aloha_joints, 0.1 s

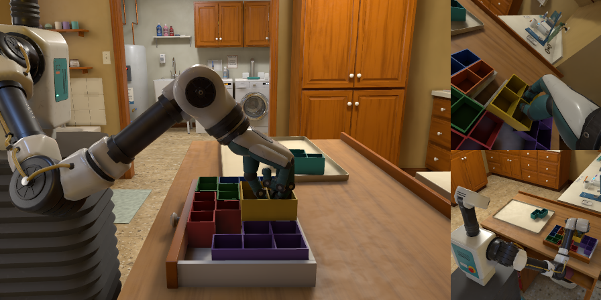R joints 36 36 97 39 -88 5, 571 -412 80, 4 4 -100, 100 2 5, 0, tips 15 40 124, 20 51 125, 7 50 124, -10 41 58, -20 38 54. Torso joints 289. Base. Camera 469 -975 314, 5 97 -25, 100 -5 -1
[0.628, 0.637, 1.701, 0.673, -1.528, 0.081, 0.00, 0.015, 0.040, 0.124, 0.020, 0.051, 0.125, 0.007, 0.050, 0.124, -0.010, 0.041, 0.058, -0.020, 0.038, 0.054, 0.289, 0.000, 0.000, 0.000]

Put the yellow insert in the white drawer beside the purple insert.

[0.617, 0.641, 1.702, 0.677, -1.518, 0.082, 0.00, 0.018, 0.067, 0.111, 0.020, 0.038, 0.119, 0.005, 0.037, 0.116, -0.010, 0.041, 0.057, -0.020, 0.038, 0.055, 0.289, 0.000, 0.000, 0.000]
